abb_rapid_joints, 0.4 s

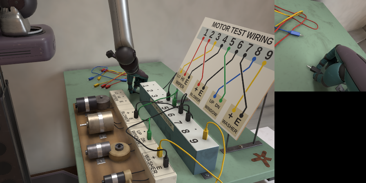R joints 2 65 -10 110 -63 -43 29, 469 34 15, -9 12 -99, 82 57 0, 4, tips 16 33 125, 16 58 126, 7 44 74, -10 40 66, -21 39 60. Torso joints 799. Base. Camera 148 -930 489, 30 85 -43, 94 -33 0
MoveAbsJ [1.6,65.1,-10.4,110.1,-63.3,-42.9,29.2], vmax, fine, tool0;
g_MoveTo 3.6;
Set_thumb [15.9,32.6,125.0];
Set_index [15.9,58.5,126.1];
Set_middle [6.6,43.9,74.4];
Set_ring [-9.9,40.2,65.9];
Set_little [-21.1,39.2,59.6];
Set_torso [799.0];
Set_base [0.0,0.0,0.0];

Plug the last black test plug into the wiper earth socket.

MoveAbsJ [1.8,66.0,-10.2,109.5,-63.1,-43.3,28.8], vmax, fine, tool0;
g_MoveTo 0.0;
Set_thumb [20.0,72.4,105.5];
Set_index [23.1,23.0,105.8];
Set_middle [6.6,43.9,71.4];
Set_ring [-9.9,40.2,62.9];
Set_little [-20.1,39.2,56.3];
Set_base [0.1,0.0,0.0];
